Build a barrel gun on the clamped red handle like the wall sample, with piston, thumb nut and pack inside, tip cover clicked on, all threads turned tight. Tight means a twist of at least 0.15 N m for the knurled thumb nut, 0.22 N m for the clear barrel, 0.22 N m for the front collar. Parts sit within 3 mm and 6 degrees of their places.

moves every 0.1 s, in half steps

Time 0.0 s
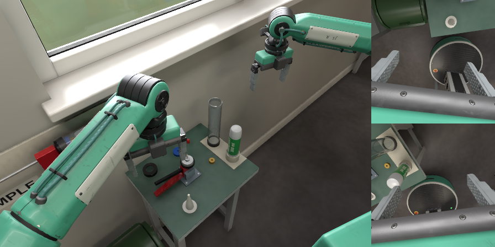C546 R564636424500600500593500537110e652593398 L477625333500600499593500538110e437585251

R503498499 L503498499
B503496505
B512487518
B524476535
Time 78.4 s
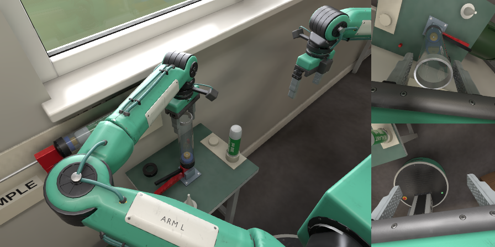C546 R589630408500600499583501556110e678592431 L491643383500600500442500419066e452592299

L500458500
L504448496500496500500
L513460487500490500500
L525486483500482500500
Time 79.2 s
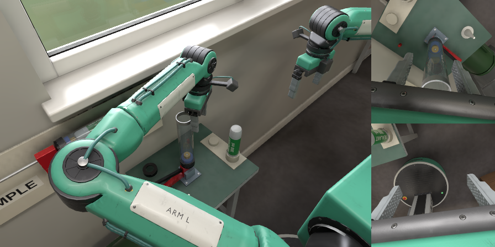C546 R589630408500600499583500556110e677592431 L504640383500600500469500405066e455586303

L584544540499462499500e535500576
L587546542500462500500e541502581
L588548544500460500500e545506583
L588546544501460499500e550508581
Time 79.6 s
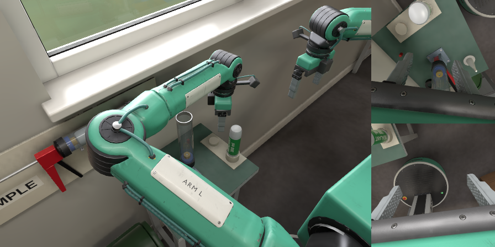C546 R589630408500600499583501556110e677592431 L522651393500600500497500400066e463586319

L587544545501462499500e554510580
L573542537500468500500e548514568
L550540523500478500500e533514546
L524530509501488499500
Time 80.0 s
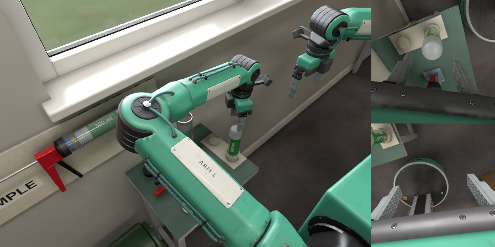C546 R589630408500600499583501556110e677592431 L536660401499600499517500402066e473588333

L507514501
hold
hold
hold
L497520497
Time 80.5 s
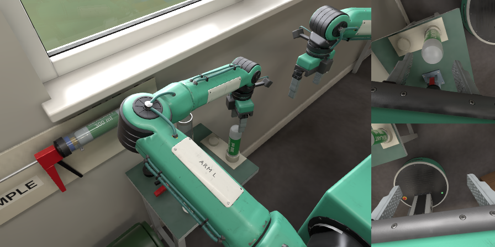C546 R589630408500600499583501556110e678592431 L536661401500600500518500402066e474589334

L494540497
L496546499
L499534499
L500520497
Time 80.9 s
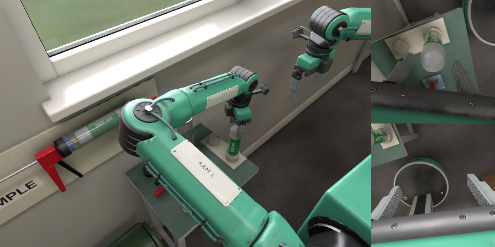C546 R589630408500600499583501556110e678592431 L536669401500600500518500402066e473594336

hold
hold
hold
hold
L500498497500500500474
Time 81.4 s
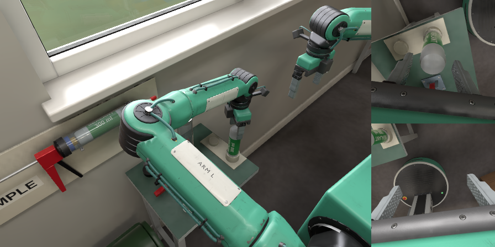C546 R589630408500600499583501556110e678592431 L536670401500600500518500402066e473594336

hold
hold
hold
L499494499
L500474497500500500496
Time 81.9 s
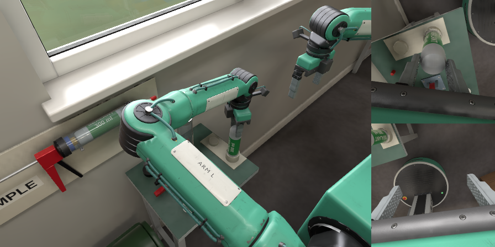C546 R589630408500600499583501556110e678592431 L536670401500600499518499402044e473594336

L500450497e503472491
L501434499
L500428497503496500500
L487418493503484500500
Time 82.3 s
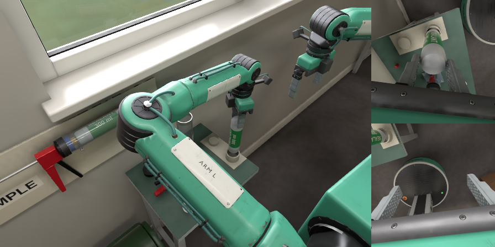C546 R589630408500600499583501556110e678592431 L536656401500600500521500402044e474588334

L476410488500470500500e492458470
L464404485500458500500e492448462
L459404482500452500500e492448456
L456402480500448500500e492452453
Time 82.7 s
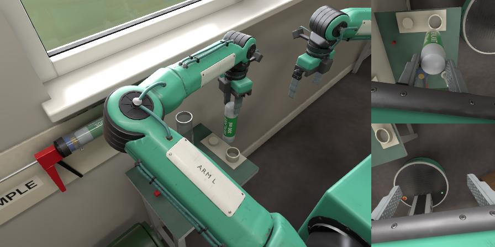C546 R589630408500600499583501556110e677592431 L528637398500600500550500413044e472577325

L456402480500448500500e494454455
L457402481500448500500e498454456
L457402481500446500500e501456459
L456404480500446500500e504458459
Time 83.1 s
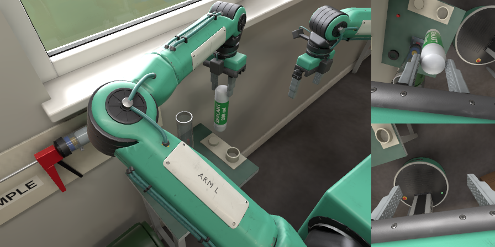C546 R589630408500600499583501556110e678592431 L518616394500600500580499440044e471567315

L454404478501446501500e505460460
L454404478501446501500e508462463
L454404478500446500500e512462467
L452408478500446500500e512466467
